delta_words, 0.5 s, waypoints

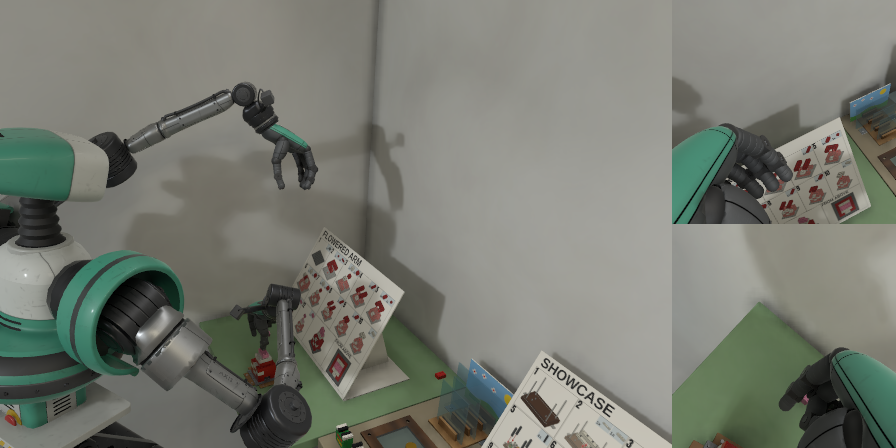R -170 787 1134, -5 99 10, -49 -11 87, 26, tips 14 18 124, 15 75 126, 6 43 74, -10 40 66, -21 39 59. L -81 377 1142, 5 94 -35, -91 -10 -40, 45, tips 15 -17 124, 21 -77 125, 4 -77 125, -13 -77 122, -28 -80 109. Base. Camera 878, 1 38 92, 100 -3 0

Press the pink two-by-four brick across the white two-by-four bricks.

R left 1 down 11 near 9 tipleft 1 close 1t501501501i500500500m500500500r500500500l500500500 L right 2 down 1 away 3 tipaway 0 open 1t500500500i500500500m500500500l500500500 B500500500
